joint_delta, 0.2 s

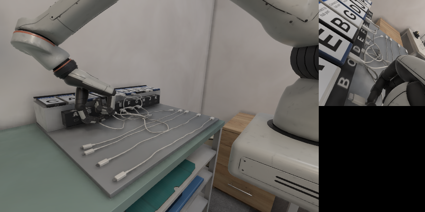R joints -33 52 70 -59 108 106, 603 232 41, -6 -2 -100, -19 -98 3, 0, tips 23 55 155, 28 71 157, 9 63 95, -14 59 84, -31 57 76. Torso joints 507. Base. Camera 123 486 254, 62 -74 -27, -76 -65 5

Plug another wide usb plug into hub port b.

R495502498487507501501t502510495i501491495m500501497r500501497l500501497 B500500500
